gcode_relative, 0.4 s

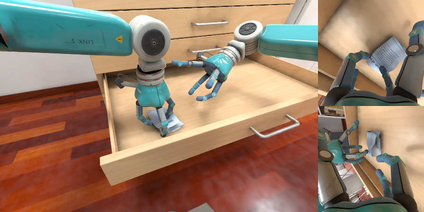R 457 -249 373, -12 80 -59, -63 -52 -57, 114, tips 0 -102 102, 24 0 123, 0 25 123, -101 0 104. L 428 -113 325, -2 -3 -100, 99 10 -2, 126, tips 0 95 109, 13 0 123, 0 -53 123, -38 0 123. Camera 164 -29 606, 72 -27 -64, -34 -94 0

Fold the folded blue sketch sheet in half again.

T1 G91 G1 X0.0 Y0.0 Z0.0 A0.0 B0.0 C0.0 S114.2
T2 G91 G1 X0.0 Y0.3 Z-14.8 A-0.2 B0.5 C0.0 S126.1
